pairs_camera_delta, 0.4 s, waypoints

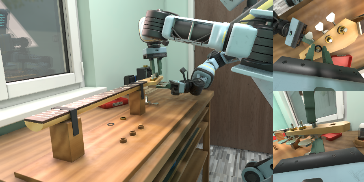R 109 -27 1099, -99 -2 -16, -16 -19 97, 0. L 101 -91 1078, 11 99 5, -92 12 -37, 25. Base. Camera 286, -5 -98 -19

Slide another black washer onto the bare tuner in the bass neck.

R: position x=+0 y=-4 z=-1 rotation rx=-0.1 ry=-0.2 rz=+0.8 | L: position x=+2 y=+8 z=+1 rotation rx=+2.4 ry=-0.3 rz=+1.2 grip=-3 | base forward=+0 left=+0 turn_left=+0.0
